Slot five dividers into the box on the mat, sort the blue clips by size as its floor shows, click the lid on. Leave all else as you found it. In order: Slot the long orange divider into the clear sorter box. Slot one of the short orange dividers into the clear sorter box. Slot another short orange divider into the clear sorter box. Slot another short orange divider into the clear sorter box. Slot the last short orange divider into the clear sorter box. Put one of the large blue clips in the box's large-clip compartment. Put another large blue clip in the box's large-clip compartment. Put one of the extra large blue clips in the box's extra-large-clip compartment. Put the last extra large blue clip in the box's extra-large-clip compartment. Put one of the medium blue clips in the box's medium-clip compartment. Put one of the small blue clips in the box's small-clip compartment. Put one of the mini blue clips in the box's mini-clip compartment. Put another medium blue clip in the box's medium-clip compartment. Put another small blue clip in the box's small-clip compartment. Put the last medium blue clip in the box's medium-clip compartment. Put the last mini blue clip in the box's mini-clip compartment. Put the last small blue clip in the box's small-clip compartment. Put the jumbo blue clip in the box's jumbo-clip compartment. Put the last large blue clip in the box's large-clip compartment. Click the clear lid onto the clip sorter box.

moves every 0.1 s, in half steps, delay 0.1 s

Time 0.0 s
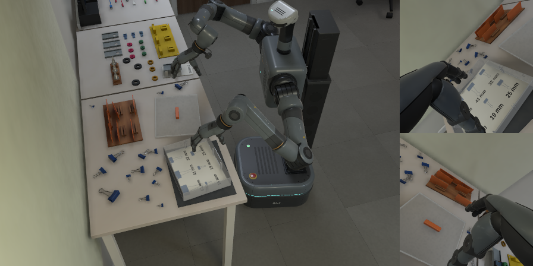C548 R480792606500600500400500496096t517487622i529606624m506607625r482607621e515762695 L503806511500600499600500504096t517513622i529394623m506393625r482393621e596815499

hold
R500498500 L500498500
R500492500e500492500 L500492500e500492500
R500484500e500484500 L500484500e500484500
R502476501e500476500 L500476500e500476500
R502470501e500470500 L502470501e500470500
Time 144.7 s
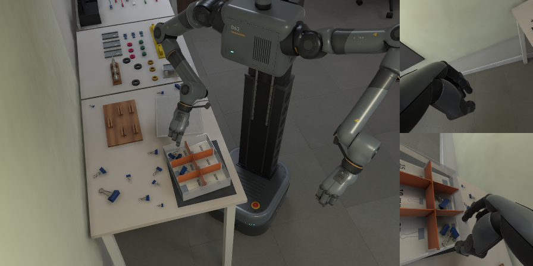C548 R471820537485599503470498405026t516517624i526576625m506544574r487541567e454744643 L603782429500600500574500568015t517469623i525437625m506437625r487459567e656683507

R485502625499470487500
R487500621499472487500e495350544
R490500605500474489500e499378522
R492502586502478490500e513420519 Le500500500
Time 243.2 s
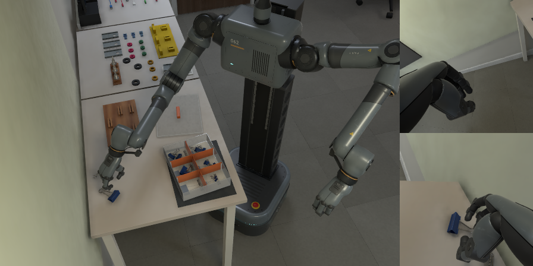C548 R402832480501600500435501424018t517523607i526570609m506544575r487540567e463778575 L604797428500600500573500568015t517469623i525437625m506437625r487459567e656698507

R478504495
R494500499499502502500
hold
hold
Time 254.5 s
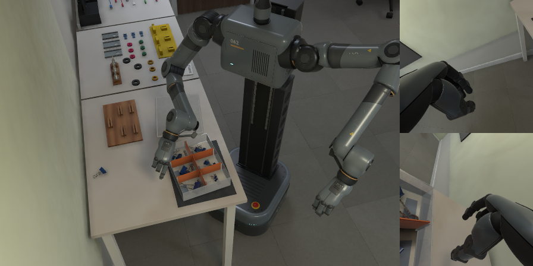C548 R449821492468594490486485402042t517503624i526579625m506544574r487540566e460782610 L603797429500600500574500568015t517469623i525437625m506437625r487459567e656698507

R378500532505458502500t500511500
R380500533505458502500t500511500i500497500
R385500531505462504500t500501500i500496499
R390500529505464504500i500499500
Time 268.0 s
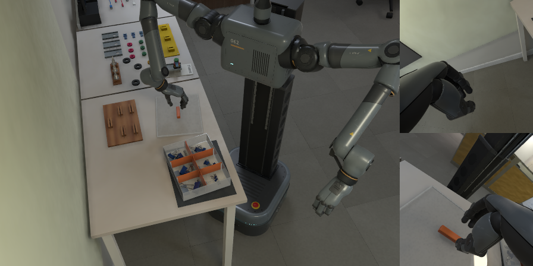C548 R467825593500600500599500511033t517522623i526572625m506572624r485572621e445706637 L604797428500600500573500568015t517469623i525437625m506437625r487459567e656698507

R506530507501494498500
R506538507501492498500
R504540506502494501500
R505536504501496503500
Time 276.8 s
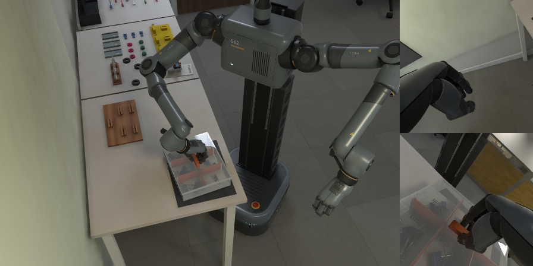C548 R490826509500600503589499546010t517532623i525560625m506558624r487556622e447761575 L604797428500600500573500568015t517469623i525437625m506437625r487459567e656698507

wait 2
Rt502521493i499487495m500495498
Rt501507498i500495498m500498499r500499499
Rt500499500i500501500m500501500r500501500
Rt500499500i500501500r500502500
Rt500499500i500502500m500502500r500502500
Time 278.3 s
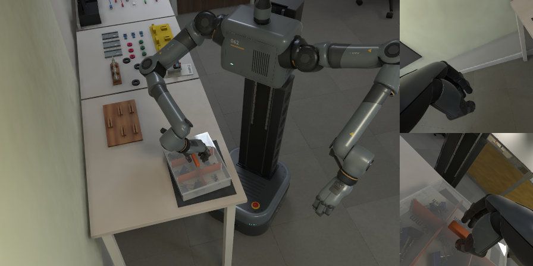C548 R490826509500600503589499546035t517521624i526572625m506572625r485572621e447760576 L604797428500600500573500568015t517469623i525437625m506437625r487459567e656698507

R500486500
R500468500t500501500
R500450500
R499434502
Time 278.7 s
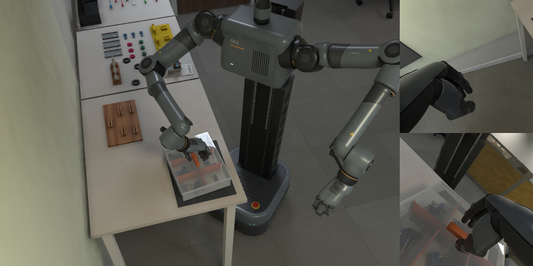C548 R490821509500600503589499546034t517521624i526572625m506572625r485572621e445758576 L604797428500600500573500568015t517469623i525437625m506437625r487459567e656698507

R498424499
R500422500e484466497
R500436500
R500454500
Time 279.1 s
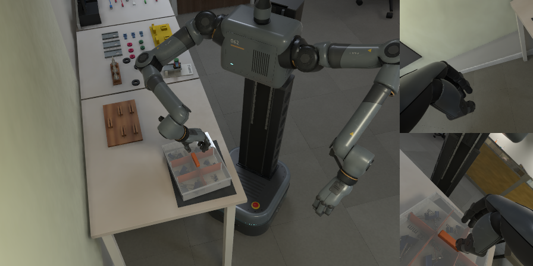C548 R490805509499600503589499546034t517522624i526572625m506572625r485572621e442752576 L604797428500600500573500568015t517469623i525437625m506437625r487459567e656698507

R500478500
hold
hold
hold
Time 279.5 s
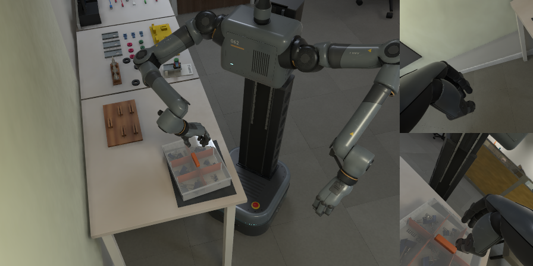C548 R490801509499600503589499546034t517522624i526572625m506572625r485572621e442751576 L604797428500600500573500568015t517469623i525437625m506437625r487459567e656698507

hold
hold
hold
hold
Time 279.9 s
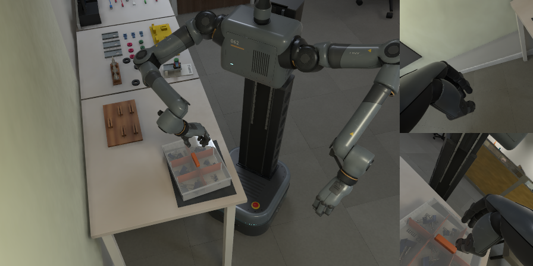C548 R490801509500600503589499546034t517522624i526572625m506572625r485572621e442751576 L604797428500600500573500568015t517469623i525437625m506437625r487459567e656698507

hold
hold
hold
hold
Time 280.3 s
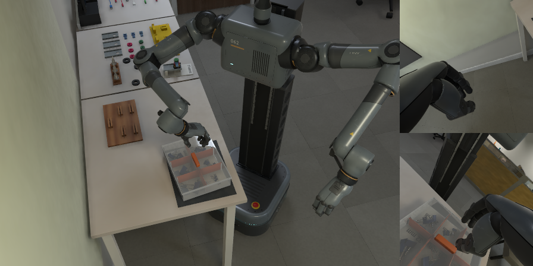C548 R490801509500600503589499546034t517522624i526572625m506572625r485572621e442751576 L604797428500600500573500568015t517469623i525437625m506437625r487459567e656698507

done
